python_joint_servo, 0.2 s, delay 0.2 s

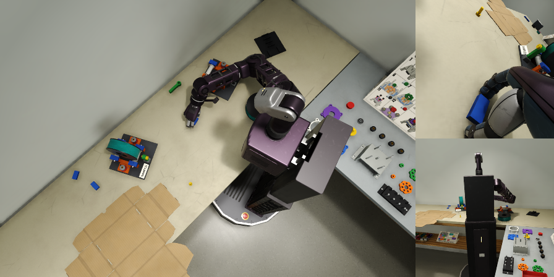R joints 41 39 -63 106 75 -62 -38, 395 -34 12, 0 0 -100, -1 100 0, 51, tips 13 8 105, 20 71 105, 6 71 105, -8 34 55, -18 33 50. Torso joints 691. Base. Camera 84 349 1305, 16 -25 -96, -86 -51 -1
arm.servo_j([0.714, 0.685, -1.102, 1.856, 1.311, -1.079, -0.672])
arm.gripper.move(0.051)
arm.move_thumb(0.013, 0.008, 0.105)
arm.move_index(0.020, 0.071, 0.105)
arm.move_middle(0.006, 0.071, 0.105)
arm.move_ring(-0.008, 0.034, 0.055)
arm.move_little(-0.018, 0.033, 0.050)
torso.move(0.691)
base.move(0.000, 0.000, 0.000)

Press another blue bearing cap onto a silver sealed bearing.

arm.servo_j([0.715, 0.684, -1.102, 1.857, 1.310, -1.079, -0.670])
arm.gripper.move(0.041)
arm.move_thumb(0.013, 0.013, 0.105)
arm.move_index(0.020, 0.066, 0.105)
arm.move_middle(0.006, 0.066, 0.105)
arm.move_ring(-0.008, 0.035, 0.054)
arm.move_little(-0.018, 0.033, 0.051)
